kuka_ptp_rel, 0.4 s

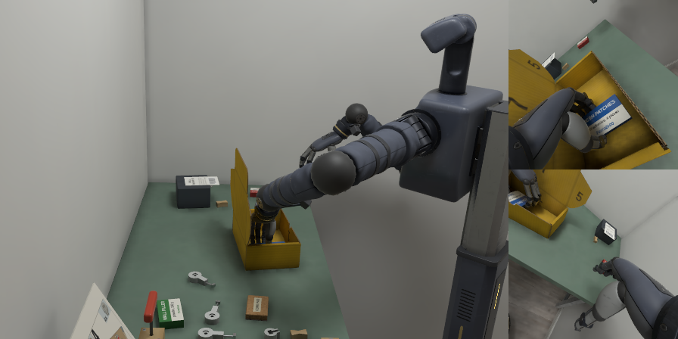R joints 33 16 -37 122 32 -97 15, 458 -28 985, 0 0 -100, 77 64 0, 96, tips 15 -12 123, 21 102 125, 4 106 126, -12 106 121, -28 102 103. L joints 48 93 -82 117 92 -24 -25, 385 366 880, 0 0 -100, -76 65 0, 53, tips 16 -10 124, 20 -78 125, 4 -79 125, -13 -78 122, -28 -90 109. Torso joints 741. Base. Camera -512 1587 1678, 57 -74 -35, -78 -62 4

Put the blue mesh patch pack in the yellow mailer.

L: PTP_REL {A1 -0.76, A2 -0.94, A3 -0.60, A4 -0.96, A5 -0.55, A6 1.17, A7 -0.15}
L: GRIP(38.2)
